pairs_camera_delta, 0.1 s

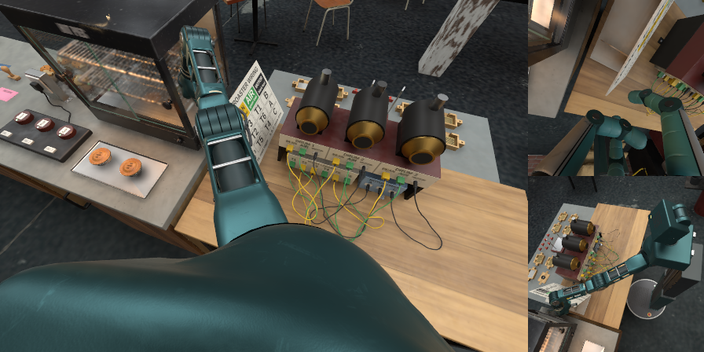R -177 -208 745, 23 56 80, 90 18 -39, 43, tips 0 30 106, 26 15 152, -25 15 152. Base. Head 19 60. Camera 852, 0 -50 -87

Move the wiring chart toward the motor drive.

position x=+2 y=-3 z=+6 rotation rx=-0.4 ry=-0.1 rz=+0.1 thumb thumb_x=+0 thumb_y=+0 thumb_z=-1 index index_x=+0 index_y=+0 index_z=+0 middle middle_x=+0 middle_y=+0 middle_z=+0 | base forward=+51 left=+0 turn_left=+0.0
